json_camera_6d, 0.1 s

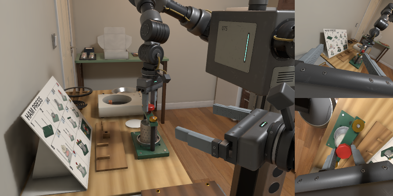R 8 34 929, -2 94 34, -58 26 -77, 41. L 101 42 434, -70 -19 69, 71 -31 63, 110. Camera 1364, 2 -94 -34
{"right": {"position": [0.008, 0.034, 0.929], "rotation": [0.813, 0.213, -0.542, -0.582, 0.261, -0.770], "gripper": 0.041}, "left": {"position": [0.101, 0.042, 0.434], "rotation": [-0.094, -0.932, -0.350, 0.710, -0.309, 0.633], "gripper": 0.110}}

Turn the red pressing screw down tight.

{"right": {"position": [0.007, 0.034, 0.929], "rotation": [0.414, 0.310, -0.856, -0.910, 0.121, -0.396], "gripper": 0.033}, "left": {"position": [0.101, 0.042, 0.434], "rotation": [-0.093, -0.932, -0.349, 0.710, -0.308, 0.633], "gripper": 0.110}}
